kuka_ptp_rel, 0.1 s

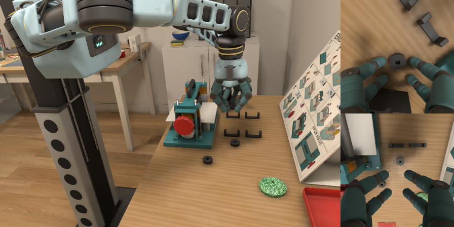R joints 105 26 -114 85 -76 74 -125, 522 -113 939, 1 0 -100, 100 -1 1, 24, tips 18 -21 131, 19 19 130, -19 18 130, -19 -18 130. L joints 74 33 -93 83 -102 77 -84, 511 147 815, -1 0 -100, -71 -71 1, 38, tips 18 28 131, 19 -26 131, -19 -26 131, -19 26 131. Torso joints 693. Base. Camera 546 -757 1257, -26 85 -46, 96 24 -10

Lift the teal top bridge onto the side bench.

R: PTP_REL {A1 0.98, A2 -0.27, A3 1.09, A4 2.77, A5 0.67, A6 0.45, A7 2.53}
R: GRIP(27.1)
R: SET_index({index_x 0.0, index_y 1.0, index_z 0.1})
L: GRIP(44.3)
L: SET_index({index_x 0.0, index_y -1.6, index_z 0.2})
